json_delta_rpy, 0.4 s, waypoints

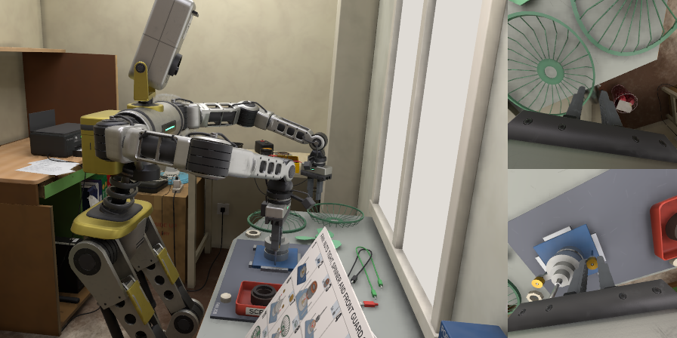R 449 -100 83, 0 0 -100, -10 -99 0, 19. L 540 404 73, 0 0 -100, -82 58 0, 28. Base. Camera 544 -1234 579, -14 96 -25, 99 16 4

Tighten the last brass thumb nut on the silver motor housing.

{"right": {"position": {"x": 0.8, "y": -0.5, "z": 0.0}, "rotation": {"roll": 0.1, "pitch": -0.4, "yaw": -56.2}, "grip": 0.13}, "left": {"position": {"x": -0.3, "y": 0.2, "z": -0.2}, "rotation": {"roll": 0.0, "pitch": 0.1, "yaw": 0.0}}}
